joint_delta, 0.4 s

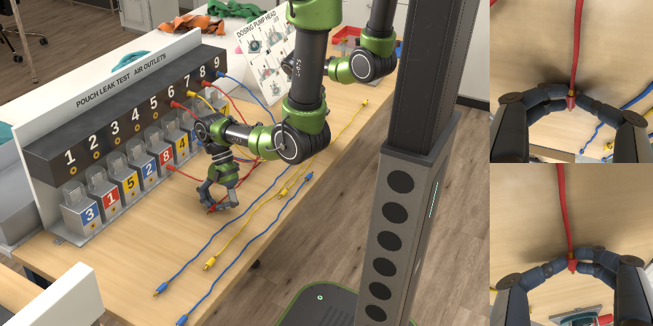R joints 21 -3 79 -25 -102 -13, 355 -412 4, 13 -31 -94, 99 -1 14, 8, tips 0 -13 129, 12 12 131, -12 13 131. L joints -16 -4 80 -5 -112 22, 361 200 3, 13 31 -94, -99 1 -13, 8, tips 0 13 129, 12 -12 131, -12 -13 131. Torso joints 827. Base. Camera -337 1098 971, 45 -68 -58, -85 -53 -2

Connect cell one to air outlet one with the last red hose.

R501501497500503501492t500524478i500479485m500479485 L500500498500503500492t500476478i500520486m500520485 B500500500
